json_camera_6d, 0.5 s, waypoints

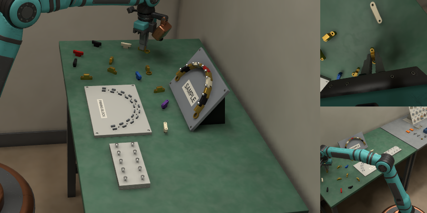R -69 -249 2196, -9 84 53, 47 -43 77, 10. Camera 1027, 9 -84 -54
{"arm": {"position": [-0.069, -0.249, 2.196], "rotation": [-0.876, -0.323, 0.358, 0.473, -0.433, 0.767], "gripper": 0.010}}

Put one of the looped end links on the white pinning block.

{"arm": {"position": [-0.094, -0.239, 2.129], "rotation": [-0.958, 0.073, -0.277, -0.272, -0.537, 0.799], "gripper": 0.000}}
